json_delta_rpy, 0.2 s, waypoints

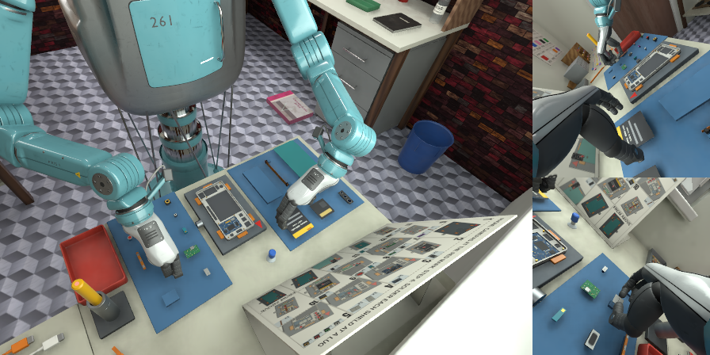R 469 -234 26, 0 0 -100, 100 0 0, 4, tips 18 33 106, 19 59 108, 6 43 69. L 524 65 51, 1 0 -100, -9 100 0, 81, tips 15 1 124, 21 -94 125, 4 -94 125. Base. Camera 761 -257 641, -47 42 -77, 58 81 9

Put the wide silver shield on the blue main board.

{"right": {"position": {"x": 0.0, "y": 0.0, "z": 1.2}, "rotation": {"roll": 0.0, "pitch": 0.1, "yaw": 0.0}, "grip": 0.00, "thumb": {"thumb_x": 0.4, "thumb_y": 1.9, "thumb_z": -1.0}, "index": {"index_x": 0.3, "index_y": -2.6, "index_z": -1.1}, "middle": {"middle_x": 0.0, "middle_y": 0.0, "middle_z": -0.1}}, "left": {"position": {"x": 0.2, "y": 0.2, "z": -0.1}, "thumb": {"thumb_x": 0.1, "thumb_y": 0.5, "thumb_z": 0.1}, "index": {"index_x": -0.1, "index_y": 0.5, "index_z": 0.3}, "middle": {"middle_x": 0.1, "middle_y": 0.3, "middle_z": 0.0}}}
